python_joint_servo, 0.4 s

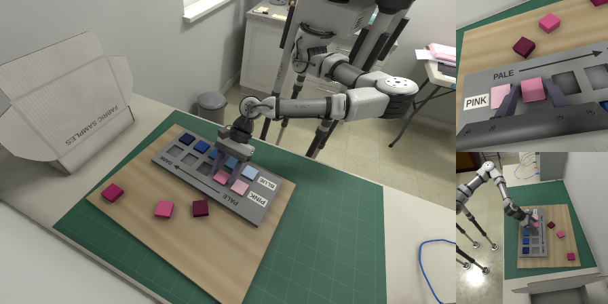R joints -68 100 98 126 128 66 -81, 771 70 44, 64 13 -76, 19 -98 -1, 55. Torso joints 612. Base. Camera 1041 312 587, -49 -42 -76, -69 72 6
arm.servo_j([-1.183, 1.748, 1.718, 2.194, 2.236, 1.159, -1.420])
arm.gripper.move(0.055)
torso.move(0.612)
base.move(0.000, 0.000, 0.000)

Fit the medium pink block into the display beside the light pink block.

arm.servo_j([-1.178, 1.762, 1.694, 2.190, 2.207, 1.172, -1.417])
arm.gripper.move(0.056)
